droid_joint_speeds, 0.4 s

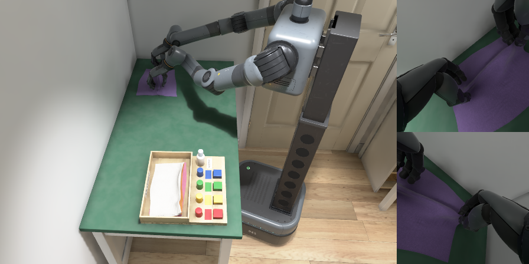R joints 58 26 -60 44 64 -38 5, 762 -165 38, -1 0 -100, 92 38 -1, 0, tips 17 46 121, 25 58 124, 6 57 124, -13 53 121. L joints 52 -2 -52 43 3 -69 81, 689 -18 32, 0 1 -100, -92 -38 -1, 31, tips 17 -23 123, 26 -71 124, 6 -71 124, -15 -71 121. Torso joints 710. Base. Camera -38 1127 1051, 27 -64 -72, -92 -40 0

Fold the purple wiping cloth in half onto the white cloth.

[0.00, 0.00, 0.00, -0.01, 0.00, 0.00, 0.00, 1.00, 0.000, 0.000, 0.000, 0.000, 0.000, 0.000, 0.000, 0.000, 0.000, 0.000, 0.000, 0.000, 0.00, -0.01, -0.06, -0.04, 0.00, 0.02, 0.09, 0.72, -0.002, 0.007, 0.001, -0.001, 0.002, 0.001, 0.000, 0.007, -0.001, 0.000, 0.003, 0.000, 0.001, 0.000, 0.000, 0.000]
